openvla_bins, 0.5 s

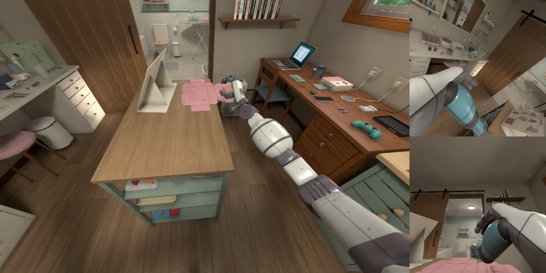R 112 -301 840, -59 -32 74, 21 -95 -25, 36, tips 22 33 152, 30 86 154, 6 92 154. L -655 -71 240, 43 -26 86, 90 18 -40, 119, tips 21 13 152, 30 -130 154, 6 -130 154. Base. Head -6 46. Camera 524, 0 -69 -72

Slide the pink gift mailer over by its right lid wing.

185 187 162 178 182 108 104 128 128 128 128 128 128 128 128 128 128 128 128 128 128 128 255 128 128 128 128 128 128 128 128 128 128 128 128 128 128
